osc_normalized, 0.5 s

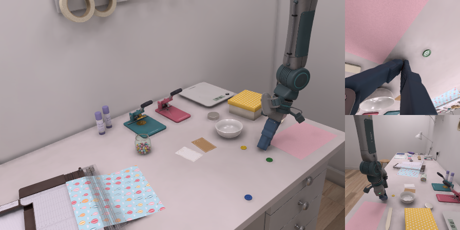R 454 251 15, 13 33 -93, -32 91 28, 2. Camera -76 1008 630, 71 -52 -47, -62 -78 -8

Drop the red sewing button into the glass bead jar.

[0.031, 0.030, 0.108, 0.027, -0.044, 0.023, 1.00]
